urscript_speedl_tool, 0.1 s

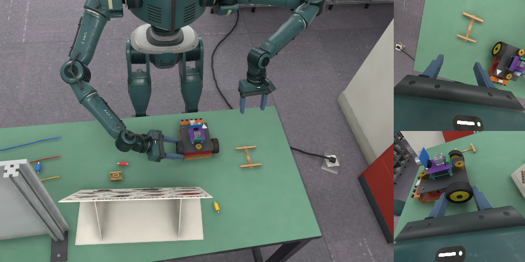R 38 1152 687, 89 43 16, 17 1 -99, 58. L 309 1038 814, 9 95 -30, -97 1 -26, 72. Base. Camera 1194, 8 83 56, 100 -9 0

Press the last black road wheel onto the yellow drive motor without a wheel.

speedl(in_tool([-0.001, -0.001, -0.010, 0.00, 0.00, 0.00]), a=5) # right
rq_move(144) # right
speedl(in_tool([0.000, 0.000, 0.000, 0.00, 0.00, 0.00]), a=5) # left
rq_move(89) # left
set_base([0.000, 0.000, 0.00])
